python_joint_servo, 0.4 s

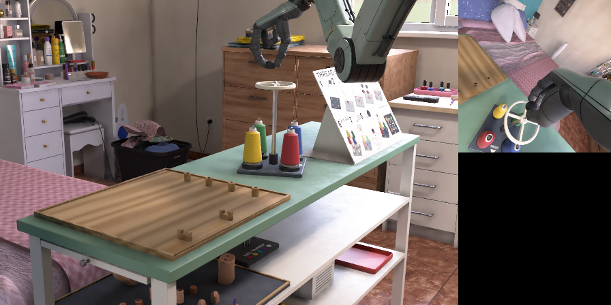R joints 44 36 96 34 -107 -42, 590 -326 309, 1 1 -100, 96 28 1, 19, tips 19 35 149, 31 73 150, 8 73 150, -14 52 67. Torso joints 752. Base. Camera -245 1083 464, 55 -80 -25, -82 -57 1
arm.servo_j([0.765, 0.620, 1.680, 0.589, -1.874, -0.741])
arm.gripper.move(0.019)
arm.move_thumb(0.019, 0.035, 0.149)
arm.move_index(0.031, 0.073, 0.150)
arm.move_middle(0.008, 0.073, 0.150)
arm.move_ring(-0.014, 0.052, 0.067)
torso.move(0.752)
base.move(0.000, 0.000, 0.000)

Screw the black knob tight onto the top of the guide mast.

arm.servo_j([0.795, 0.603, 1.633, 0.580, -1.836, -0.798])
arm.gripper.move(0.005)
arm.move_thumb(0.020, 0.045, 0.146)
arm.move_index(0.030, 0.066, 0.148)
arm.move_middle(0.008, 0.071, 0.149)
